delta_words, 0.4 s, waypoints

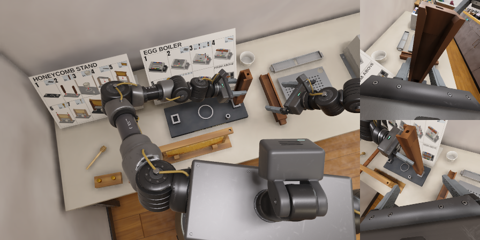R 325 997 430, -55 72 42, 60 0 80, 110. L 204 1067 505, 87 42 24, 26 0 -97, 44. Base. Camera 1284, -4 95 32, 100 5 0

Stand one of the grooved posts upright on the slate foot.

R right 0 L down 4 away 1 tipaway 0 close 10 B500500500
